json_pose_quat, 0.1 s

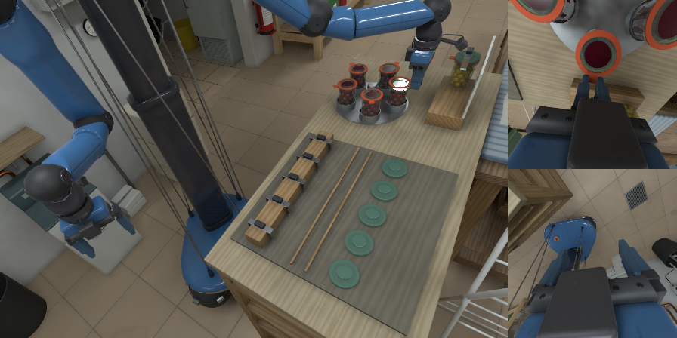R 315 -288 135, 0 0 -100, 0 -100 0, 94. L 364 717 112, 0 0 -100, -42 91 0, 15. Base. Camera 871 -75 719, -65 23 -73, 51 84 -19
{"right": {"position": [0.315, -0.288, 0.135], "rotation": [0.000, -1.000, 0.000, -0.001], "gripper": 0.094}, "left": {"position": [0.364, 0.717, 0.112], "rotation": [0.002, 0.213, -0.977, 0.002], "gripper": 0.015}, "base": [0.000, 0.000, 0.000]}

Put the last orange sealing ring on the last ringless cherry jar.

{"left": {"position": [0.364, 0.718, 0.107], "rotation": [0.002, 0.213, -0.977, -0.003], "gripper": 0.040}}
